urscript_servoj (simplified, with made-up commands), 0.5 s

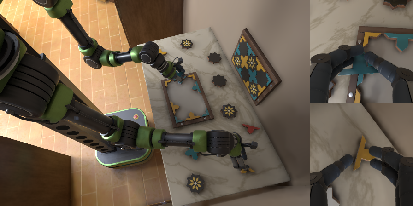R joints 19 18 87 19 -70 83, 671 -450 888, 40 -54 -74, -51 -80 31, 25, tips 0 -22 145, 12 20 146, -12 21 147. L joints -29 -2 117 8 -70 106, 536 31 916, 63 23 -74, 10 -97 -22, 8, tips 0 14 144, 12 -5 142, -12 -19 147. Torso joints 624. Camera 382 -495 1670, -2 46 -89, 98 -18 -12
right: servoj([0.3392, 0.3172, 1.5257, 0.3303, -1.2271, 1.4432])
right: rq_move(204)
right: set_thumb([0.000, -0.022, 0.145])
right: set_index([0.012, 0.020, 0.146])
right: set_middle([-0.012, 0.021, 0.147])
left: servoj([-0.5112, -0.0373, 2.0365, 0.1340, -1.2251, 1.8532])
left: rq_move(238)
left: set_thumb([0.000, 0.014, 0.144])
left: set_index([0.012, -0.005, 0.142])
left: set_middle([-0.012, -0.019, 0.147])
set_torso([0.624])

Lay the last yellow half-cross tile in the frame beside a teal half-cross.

right: servoj([0.3390, 0.3181, 1.5235, 0.3303, -1.2263, 1.4430])
right: rq_move(203)
right: set_thumb([0.000, -0.023, 0.145])
right: set_middle([-0.012, 0.021, 0.146])
left: servoj([-0.6869, -0.1351, 2.0701, 0.2367, -1.1795, 1.7208])
left: rq_move(255)
left: set_thumb([0.000, 0.008, 0.142])
left: set_index([0.012, -0.008, 0.144])
left: set_middle([-0.012, -0.007, 0.143])
